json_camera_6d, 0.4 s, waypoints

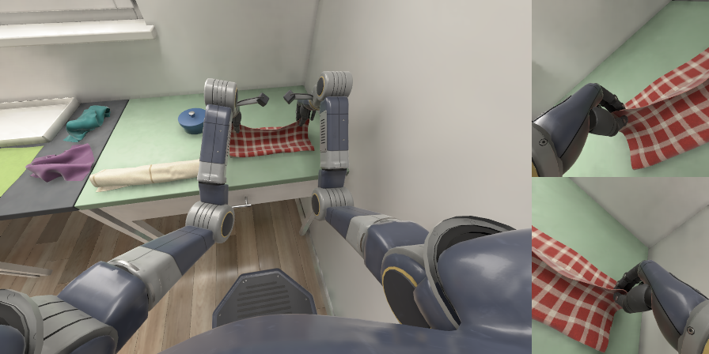R 132 -206 670, -1 54 84, -15 -84 53, 0, tips 15 43 123, 21 54 125, 4 53 125, -12 48 122, -28 51 110. L -106 -175 649, -1 54 84, 15 84 -53, 0, tips 17 -43 123, 22 -56 126, 4 -54 125, -13 -49 122, -28 -51 109. Base. Head -9 54. Camera 1298, 0 -58 -82
{"right": {"position": [0.132, -0.206, 0.670], "rotation": [-0.988, 0.121, -0.091, -0.151, -0.836, 0.528], "gripper": 0.000, "thumb": [0.015, 0.043, 0.123], "index": [0.021, 0.054, 0.125], "middle": [0.004, 0.053, 0.125], "ring": [-0.012, 0.048, 0.122], "little": [-0.028, 0.051, 0.110]}, "left": {"position": [-0.106, -0.175, 0.649], "rotation": [0.989, -0.122, 0.084, 0.148, 0.836, -0.529], "gripper": 0.000, "thumb": [0.017, -0.043, 0.123], "index": [0.022, -0.056, 0.126], "middle": [0.004, -0.054, 0.125], "ring": [-0.013, -0.049, 0.122], "little": [-0.028, -0.051, 0.109]}, "base": [0.000, 0.000, 0.000], "head": [-0.149, 0.950]}

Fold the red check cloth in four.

{"right": {"position": [0.129, -0.210, 0.703], "rotation": [-0.988, 0.122, -0.091, -0.152, -0.806, 0.572], "gripper": 0.000, "thumb": [0.017, 0.056, 0.118], "index": [0.020, 0.044, 0.121], "middle": [0.004, 0.050, 0.123], "ring": [-0.012, 0.049, 0.122], "little": [-0.027, 0.051, 0.110]}, "left": {"position": [-0.109, -0.180, 0.681], "rotation": [0.989, -0.124, 0.081, 0.148, 0.810, -0.567], "gripper": 0.000, "thumb": [0.017, -0.057, 0.117], "index": [0.021, -0.046, 0.122], "middle": [0.004, -0.050, 0.123], "ring": [-0.013, -0.049, 0.122], "little": [-0.027, -0.052, 0.109]}, "base": [0.000, 0.000, 0.000], "head": [-0.149, 0.949]}
